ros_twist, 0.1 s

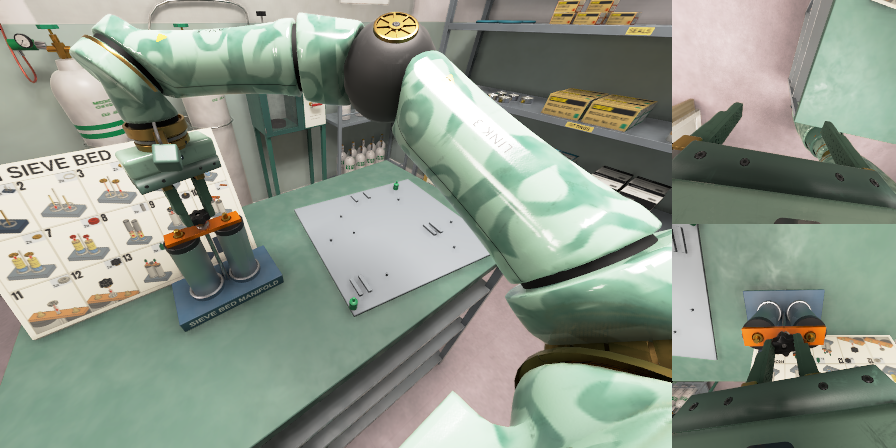R 562 -37 209, 0 0 -100, -21 98 0, 27. L 410 407 232, 0 0 -100, 0 -100 0, 110. Base. Head -34 40. Camera 162 -47 461, 63 -43 -65, -56 -83 0

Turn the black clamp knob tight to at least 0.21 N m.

right_twist: {linear: {x: 0.000, y: 0.000, z: 0.000}, angular: {x: 0.00, y: 0.00, z: -2.02}}
right_gripper: {position: 0.000}
left_twist: {linear: {x: 0.000, y: 0.000, z: 0.000}, angular: {x: 0.00, y: 0.00, z: 0.00}}
left_gripper: {position: 0.110}
cmd_vel: {linear: {x: 0.000, y: 0.000}, angular: {z: 0.00}}
head: {pan: 0.00, tilt: 0.00}
